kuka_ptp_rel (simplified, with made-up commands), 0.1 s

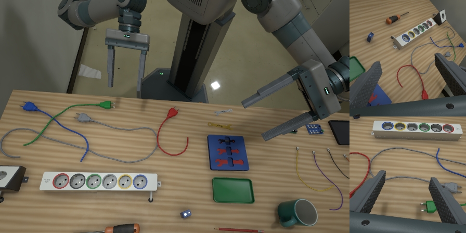R joints 53 13 -62 133 -150 101 54, 527 84 166, 57 43 -70, 57 -82 -5, 82. L joints -18 63 60 132 98 -85 -138, 433 468 314, 68 -37 -64, 4 -85 53, 100. Torso joints 685. Camera 788 402 729, -45 -19 -87, -63 76 16

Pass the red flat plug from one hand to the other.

R: PTP_REL {A1 1.74, A2 -3.23, A3 -4.43, A4 -1.45, A5 -0.46, A6 3.10, A7 7.11}
R: GRIP(76.1)
L: PTP_REL {A1 0.00, A2 0.12, A3 -0.78, A4 0.02, A5 0.14, A6 0.61, A7 0.63}
L: GRIP(97.0)
